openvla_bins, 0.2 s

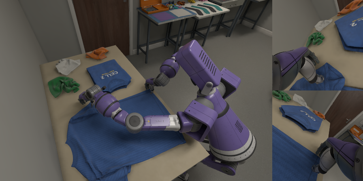R 99 -2 1187, -3 67 74, -48 -66 58, 39, tips 15 20 124, 21 74 125, 4 74 125, -13 75 122. L -325 87 1073, -4 67 74, 83 43 -35, 45, tips 15 -17 125, 21 -77 125, 4 -77 125, -12 -77 121. Base. Camera 1697, 2 -69 -73

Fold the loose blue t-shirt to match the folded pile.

126 131 129 128 128 128 102 128 128 128 128 128 128 128 128 128 128 128 128 132 136 128 128 128 129 111 128 126 128 128 129 128 128 129 128 128 129 128 128 128 128
